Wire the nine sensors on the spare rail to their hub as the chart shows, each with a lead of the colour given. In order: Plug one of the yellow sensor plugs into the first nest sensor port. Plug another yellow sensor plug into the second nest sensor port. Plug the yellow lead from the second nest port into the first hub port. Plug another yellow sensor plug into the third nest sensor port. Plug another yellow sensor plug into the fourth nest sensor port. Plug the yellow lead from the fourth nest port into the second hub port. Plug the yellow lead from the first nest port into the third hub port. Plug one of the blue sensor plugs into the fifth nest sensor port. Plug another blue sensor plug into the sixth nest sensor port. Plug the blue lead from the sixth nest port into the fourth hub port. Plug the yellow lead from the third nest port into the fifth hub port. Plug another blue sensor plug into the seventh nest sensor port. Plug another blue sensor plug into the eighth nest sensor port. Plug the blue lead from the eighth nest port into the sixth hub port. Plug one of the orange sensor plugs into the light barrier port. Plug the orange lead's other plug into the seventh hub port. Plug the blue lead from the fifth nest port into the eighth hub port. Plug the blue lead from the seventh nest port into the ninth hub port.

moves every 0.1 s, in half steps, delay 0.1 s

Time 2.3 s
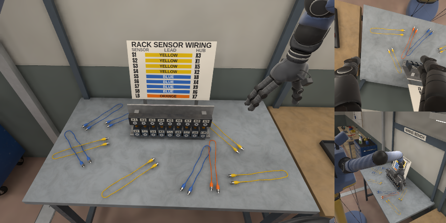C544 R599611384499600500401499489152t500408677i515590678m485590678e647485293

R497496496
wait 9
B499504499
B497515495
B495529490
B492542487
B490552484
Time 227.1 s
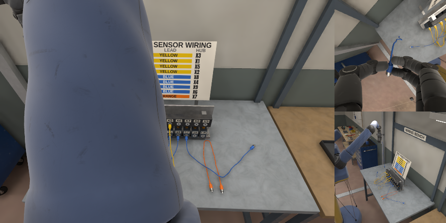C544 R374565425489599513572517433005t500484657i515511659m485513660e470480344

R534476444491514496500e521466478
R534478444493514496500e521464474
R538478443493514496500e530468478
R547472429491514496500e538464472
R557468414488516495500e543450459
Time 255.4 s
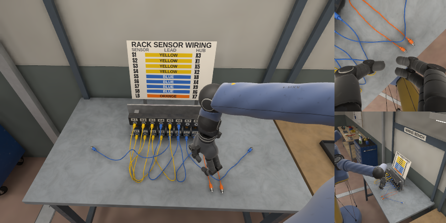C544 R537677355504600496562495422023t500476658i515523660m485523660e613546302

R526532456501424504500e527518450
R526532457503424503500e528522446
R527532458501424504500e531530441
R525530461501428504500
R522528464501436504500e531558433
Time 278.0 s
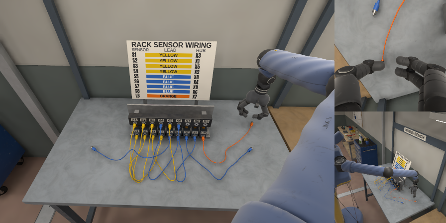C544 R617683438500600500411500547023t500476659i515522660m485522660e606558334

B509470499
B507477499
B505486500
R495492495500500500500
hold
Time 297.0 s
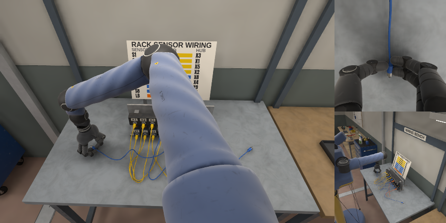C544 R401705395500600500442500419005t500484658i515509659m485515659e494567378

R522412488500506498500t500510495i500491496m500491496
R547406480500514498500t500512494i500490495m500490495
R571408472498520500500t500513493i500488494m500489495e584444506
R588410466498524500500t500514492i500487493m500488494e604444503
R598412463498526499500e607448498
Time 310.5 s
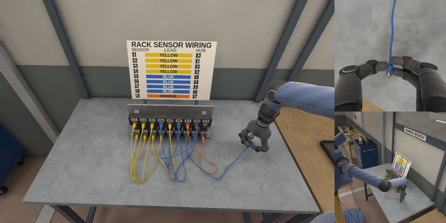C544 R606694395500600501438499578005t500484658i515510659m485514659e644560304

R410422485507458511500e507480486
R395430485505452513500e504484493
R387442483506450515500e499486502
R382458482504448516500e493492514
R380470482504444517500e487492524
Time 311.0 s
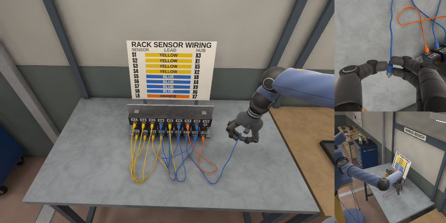C544 R582675392490599506414488549005t500484658i515509660m485514659e646554300

R377486487503444520500
R381498492500446518500
R396508511500452516500
R427514539499466513500e456504571
R459514558498480509500e458500564
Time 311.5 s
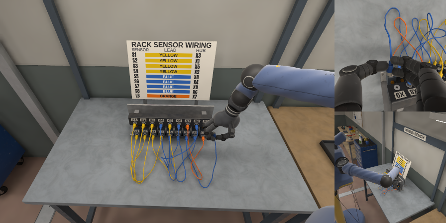C544 R552672390474597499403474503005t500484658i515509660m485514659e640553312

R484510553t500513493m500488495e470504545
R497504538t500510495i500491496m500491497e483506525
R500498516m500491496e493502512
R498498500
hold
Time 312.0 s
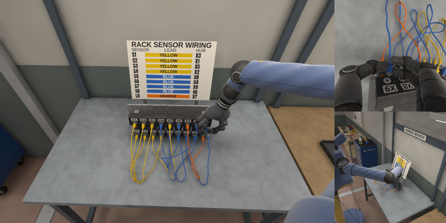C544 R547675401471596495405471495005t500484658i515510660m485514660e632553323

hold
hold
hold
R498498499502502500500
R500498500504508501500
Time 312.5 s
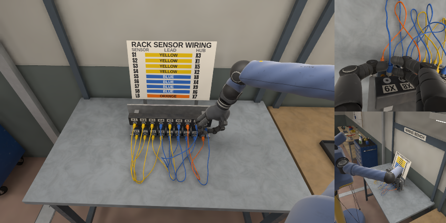C544 R546675401471596496405471495005t500484658i515510660m485514660e632553323

R501498504506510501500
R499498506
R496498509502502500500
R496498509
R498496509
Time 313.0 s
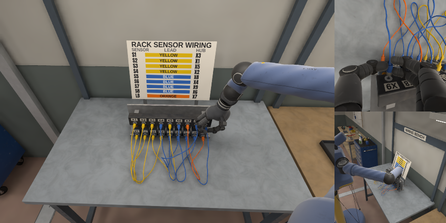C544 R547676403471596500404471499005t500484658i515510660m485514660e634554321

R500494508
R500494508t500511494i500490494m500491495
R500494510t500513493i500489493m500489494
R499496513t500514492i500488493m500488494
R499496513t500515491i500487492m500487493
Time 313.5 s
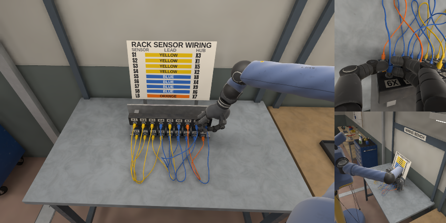C544 R547675405471596500404471499005t500484658i515509660m485514660e633554323

R497496513i500487493
R499496513
R499494513
R498496499
hold
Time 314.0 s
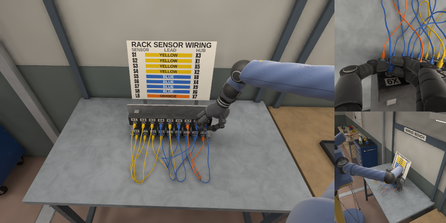C544 R547675406471596500404471499004t500485658i515510661m485514660e632554324

hold
hold
hold
hold
R498494499
hold
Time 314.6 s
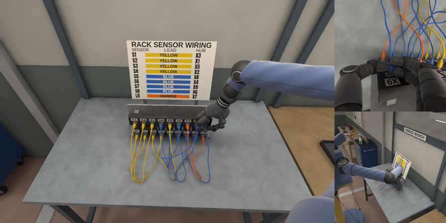C544 R547675406471596500404471499004t500485658i515510661m485514660e632555323

R499496496
hold
Rt500513493i500488493m500488494
Rt500512494i500489494m500489495
Rt500510494i500490494m500490495
Ri500490495
Rt500509495i500492495m500492495
R497498497t500502497i500500497m500498497
Rt500495500i500509499m500505499
Rt500492501i500512500m500508500
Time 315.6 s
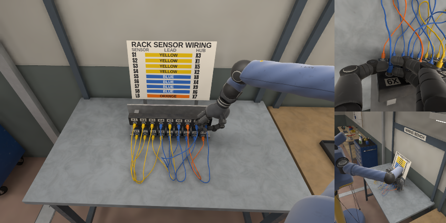C544 R547675406471596500404471499006t500484658i515510661m485515660e633554323

Rt500492501i500511500m500508500
R498496499t500495500i500506500m500505500
Rt500499500i500502500m500501500
hold
R501488494
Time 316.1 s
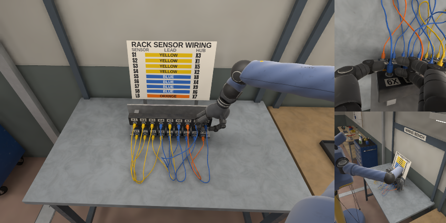C544 R547675406471596500404471499024t500476658i515522660m485523660e633555323

R505472486
R505456470499500496500
R504448450500500490500
R498446435498500484500
R495446421498500482500e508468482
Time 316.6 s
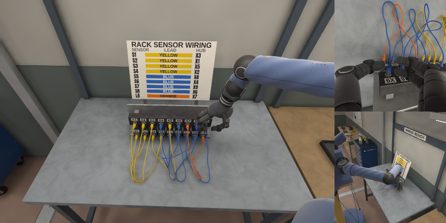C544 R549667398475597501403475499023t500476659i515522660m485522660e636552318

R489450412499500480500e506466484
R486454401499500478500e503472489
R485460397497500478500e501476494
R484468401498498482500e499480496
R486474417496498484500e496476501
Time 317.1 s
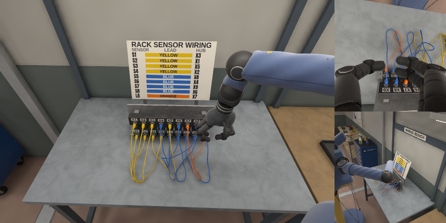C544 R547655374493600501400493500023t500476659i515522660m485522660e638543313

R489480441497500488500e489466505
R491488465498500492500e491470504
R494492483e495484503
hold
hold
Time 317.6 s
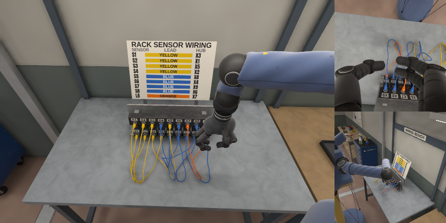C544 R545652363500600501400500499023t500476659i515522660m485522660e636536314

R500498498
hold
hold
hold
hold
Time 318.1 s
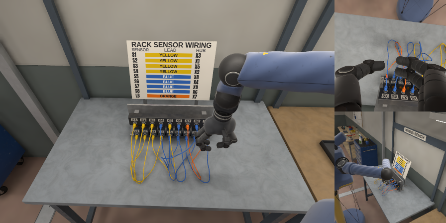C544 R546652363500600500400500499023t500476659i515522660m485522660e636536314

hold
hold
hold
hold
hold
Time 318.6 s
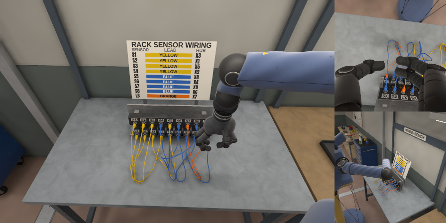C544 R545652363500600500400500499023t500476659i515522660m485522660e636536314

done
